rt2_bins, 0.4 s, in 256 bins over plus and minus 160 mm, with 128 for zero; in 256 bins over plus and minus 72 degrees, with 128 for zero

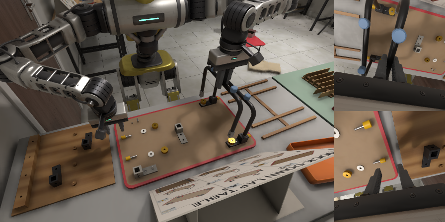R 374 -201 84, -20 1 -98, -2 -100 -1, 38. L 396 175 216, 0 0 -100, 6 -100 0, 13. Base. Camera 813 -124 591, -67 17 -72, 27 96 -2

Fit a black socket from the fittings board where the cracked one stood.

0 121 58 127 128 136 125 167 128 128 128 128 128 128 255 128 128 128
